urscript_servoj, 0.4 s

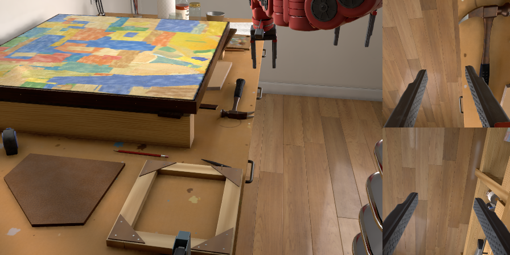R joints 2 33 -20 2 5 -34 39, 639 109 296, 0 0 -100, 0 100 0, 80. L joints 58 28 -23 2 2 -27 -13, 692 367 187, 17 -9 -98, 2 100 -9, 54. Torso joints 802. Camera -737 353 698, 87 16 -47, 18 -98 0
servoj([0.0364, 0.5720, -0.3505, 0.0266, 0.0932, -0.5956, 0.6803]) # right
rq_move(0) # right
servoj([1.0113, 0.4805, -0.4084, 0.0269, 0.0303, -0.4792, -0.2195]) # left
rq_move(83) # left
set_torso([0.802])

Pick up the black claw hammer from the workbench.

servoj([0.0408, 0.5719, -0.3533, 0.0274, 0.0939, -0.5967, 0.6823]) # right
servoj([0.8558, 0.3895, -0.2141, 0.0604, 0.1904, -0.3671, -0.6349]) # left
rq_move(105) # left
